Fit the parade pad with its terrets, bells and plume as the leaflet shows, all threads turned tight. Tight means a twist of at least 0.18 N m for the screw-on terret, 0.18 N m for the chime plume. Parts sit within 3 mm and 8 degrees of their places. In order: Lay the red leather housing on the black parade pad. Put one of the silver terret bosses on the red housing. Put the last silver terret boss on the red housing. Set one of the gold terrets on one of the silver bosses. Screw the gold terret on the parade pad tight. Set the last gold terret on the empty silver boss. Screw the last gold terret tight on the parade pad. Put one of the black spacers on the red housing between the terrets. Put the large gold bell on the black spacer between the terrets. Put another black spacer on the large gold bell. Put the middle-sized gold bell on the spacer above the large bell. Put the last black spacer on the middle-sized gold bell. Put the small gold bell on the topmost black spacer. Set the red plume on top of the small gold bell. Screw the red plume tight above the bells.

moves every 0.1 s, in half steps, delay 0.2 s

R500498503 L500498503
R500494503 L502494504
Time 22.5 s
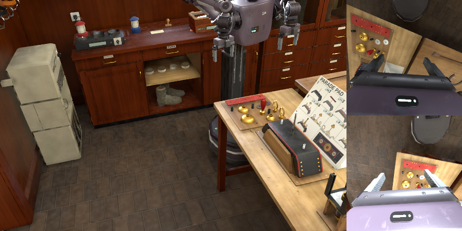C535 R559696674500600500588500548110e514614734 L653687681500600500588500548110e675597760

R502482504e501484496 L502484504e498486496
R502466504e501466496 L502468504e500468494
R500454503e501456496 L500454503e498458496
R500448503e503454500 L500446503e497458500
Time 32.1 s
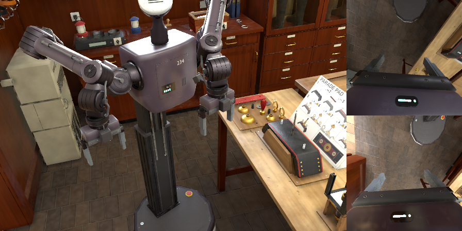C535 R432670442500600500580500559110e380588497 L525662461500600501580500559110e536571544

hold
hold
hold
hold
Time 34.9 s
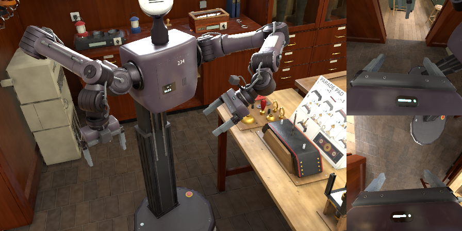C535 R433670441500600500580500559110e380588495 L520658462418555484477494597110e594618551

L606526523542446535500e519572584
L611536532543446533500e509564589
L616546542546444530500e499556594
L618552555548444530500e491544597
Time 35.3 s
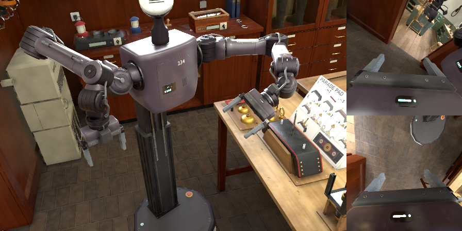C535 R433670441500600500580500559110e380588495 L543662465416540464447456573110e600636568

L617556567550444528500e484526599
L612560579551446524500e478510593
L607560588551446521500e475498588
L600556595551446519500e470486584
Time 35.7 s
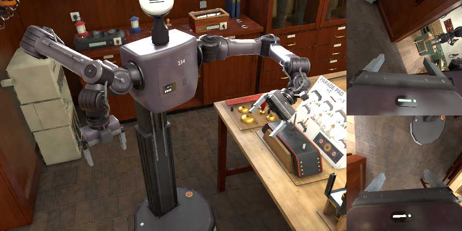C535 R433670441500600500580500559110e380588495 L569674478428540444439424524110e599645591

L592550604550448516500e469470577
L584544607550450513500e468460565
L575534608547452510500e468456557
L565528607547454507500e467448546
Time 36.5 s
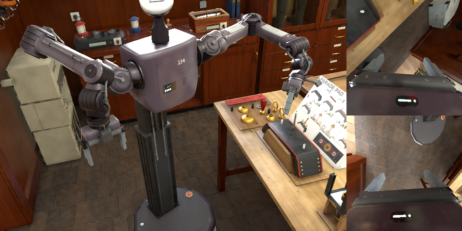C535 R433670441500600500580500559110e380588494 L607692524465575444476435428110e585629622

L529490572539468495500e480432495
L526486564535470494500e484436485
L521482554534474493500e486440479
L517480544531478493500e490446475
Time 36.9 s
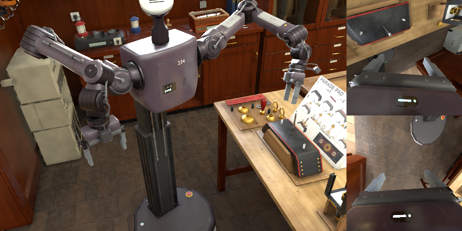C535 R433670441500600500580500559110e380588494 L615691541480591463497461408110e579614623

L512482538528480493500e490450472
L510482531525482490500e491454471
L508484524522486490500e494460471
L505484518518488492500e497468470
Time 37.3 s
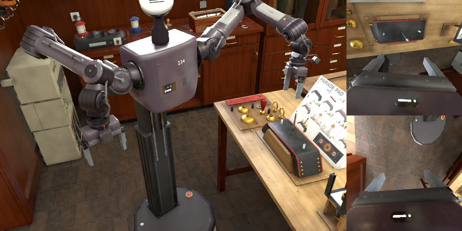C535 R433670441500600500580500559110e380588494 L619687550490598482512483402110e576601618

L504486514517490493500e496472472
L502488510514492494500e497476473
L502492507510494495500e500482479
L500494506507496495500
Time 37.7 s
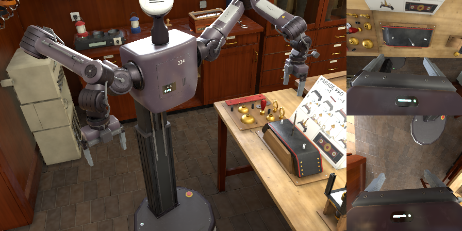C535 R433670441500600500580500559110e380588494 L621684553498600495520496402110e574593612

L499494504504498498500
L499498504503498500500
hold
L499498501
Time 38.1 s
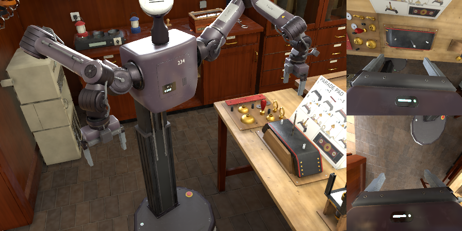C535 R433670441500600500580500559110e380588494 L621683554500600500523500403110e574590609

hold
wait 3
L496498502
hold
L497498503
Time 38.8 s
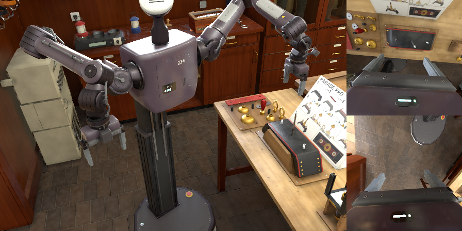C535 R433670441500600500580500559110e380588494 L621683554500600500523500403110e574590609

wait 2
L499504501500500500460
L499512501
L497524503
L497532503
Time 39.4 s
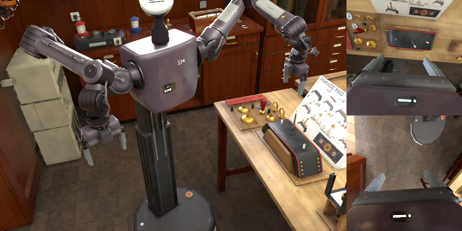C535 R433670441500600500580500559110e380588494 L621683554500600500523500403110e574590609

L499532501
L497528500
L497520500499500499500
L499510501
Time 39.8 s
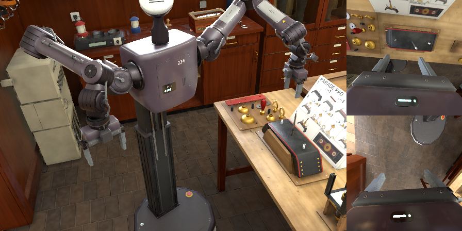C535 R433670441500600500580500559110e380588494 L621690554500600500523501403073e577593609

L499502501
hold
hold
hold
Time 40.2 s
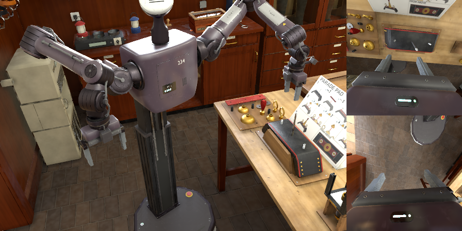C535 R433670441500600500580500559110e380588494 L621693554500600500523500403070e578595610

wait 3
L497494503
L497486503
L497472503
L496462507
L491462519
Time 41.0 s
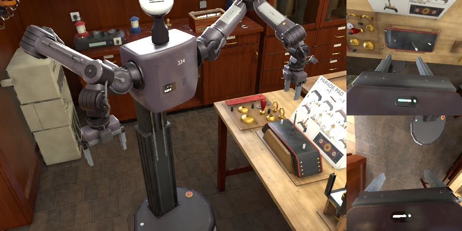C535 R433670441500600500580500559110e380588494 L621692554500600500523500403070e577594610

L488470532
L484484548500500497500
L482500562
L480522576501500496500
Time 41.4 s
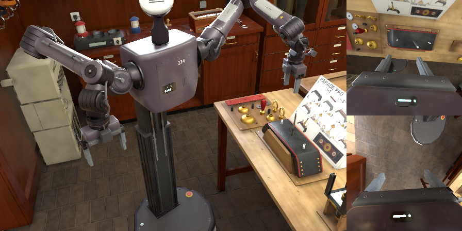C535 R433670441500600500580500559110e380588494 L620684558500600500523500403070e572591613

L476542586e455500538
L475552588503502497500
L473552586501500496500
L475552585501500496500
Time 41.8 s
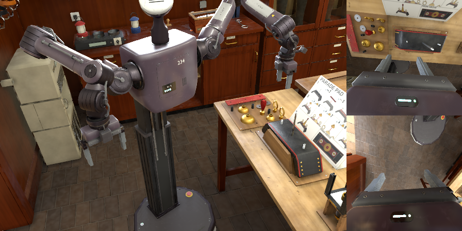C535 R433670441500600500580500559110e380588494 L615689574503600500523499403070e563591623

L473552586501500496500
L473552586501500496500
L473554586501500496500
L476554586501500496500
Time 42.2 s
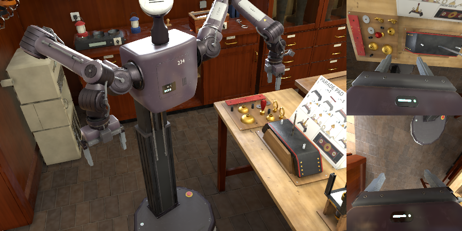C535 R433670441500600500580500559110e380588494 L610701593506600501523499403070e553591629

L475552588501500496500
L473552586503500497500
L475552585501500496500
L476552586501500496500
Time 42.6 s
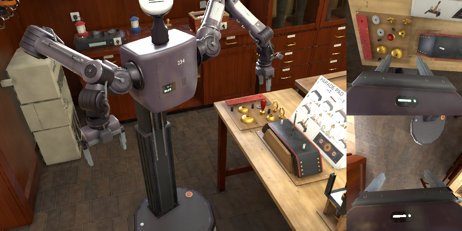C535 R433670441500600500580500559110e380588494 L605713612509600501522499403070e548592632

L475552588501500496500
L473552586501500496500
L473552586501500496500
L475554585501500496500
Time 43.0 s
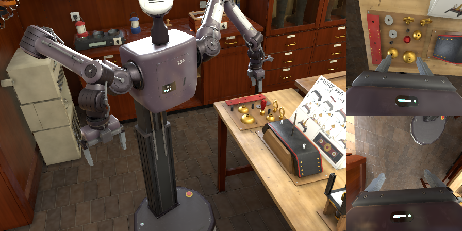C535 R433670441500600500580500559110e380588494 L600725631512599502522499403070e547595634

L475552582501500496500e504538522
L476550578e503540521
L480548570503498497500e508542518
L485544556
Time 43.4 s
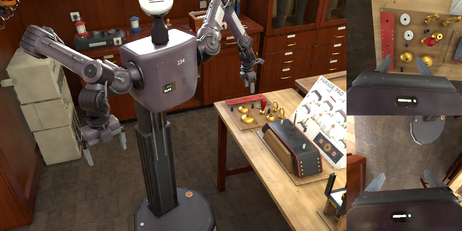C535 R433670441500600500580500559110e380588494 L595737650515599503522499402070e548602639

L487540542500500497500
L489532528
L494524516501500499500
L497516506
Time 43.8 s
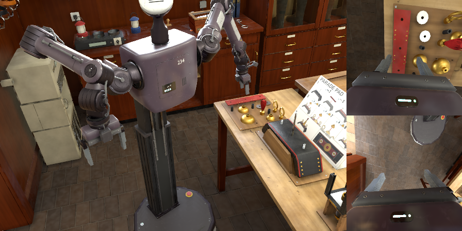C535 R433670442500600500580500559110e380588494 L591748663516599503523499403070e550611642

L497510500
L499504501
hold
hold
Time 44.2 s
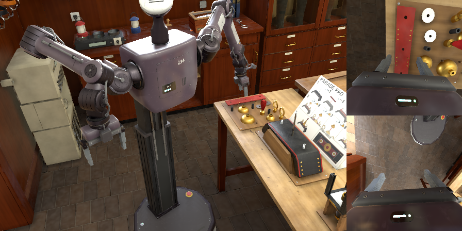C535 R433670441500600500580500559110e380588494 L590752665517598503523500403070e552615643

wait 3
L499498499
L500498497
hold
hold
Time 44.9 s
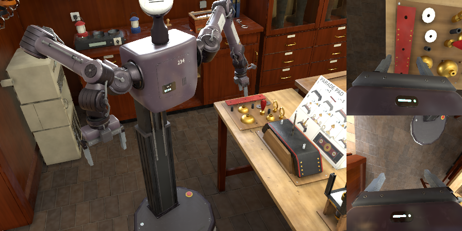C535 R433670441500600500580500559110e380588494 L590752665517598504523500403070e552615643

hold
L497508500
L496518502
L494534500
L493546502e506540508
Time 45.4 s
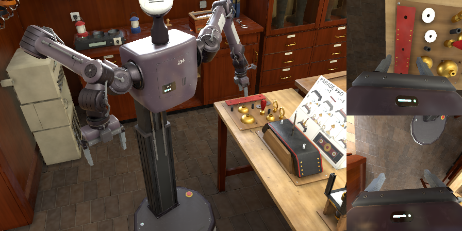C535 R433670441500600500580500559110e380588494 L590753665517598504523500403070e552616643

L496546504e481548518
L497540503e444558530
L494528500e443546524
L494516497e468528512
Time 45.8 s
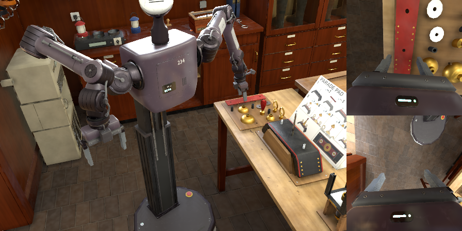C535 R433670441500600500580500559110e380588494 L590762665517598504523500403070e552624645

Le489510503
L501500499
hold
L499500499500500500460
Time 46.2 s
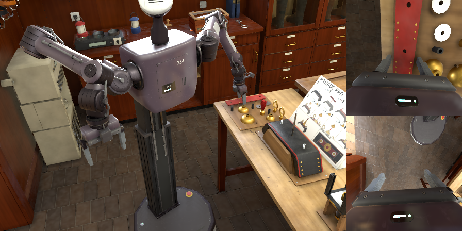C535 R432670442500600500580500559110e380588494 L589767665517598503523499403070e544632649

L499498499500500500460
L499498499500500500460
hold
hold
